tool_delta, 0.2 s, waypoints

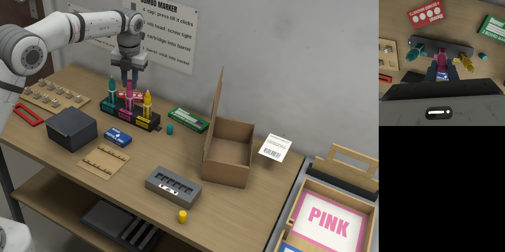R -144 678 1048, -1 100 0, 98 1 -22, 22. Base. Camera 819, 6 63 78, 100 -9 0

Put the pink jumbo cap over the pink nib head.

R500500499500500500516 B500500500
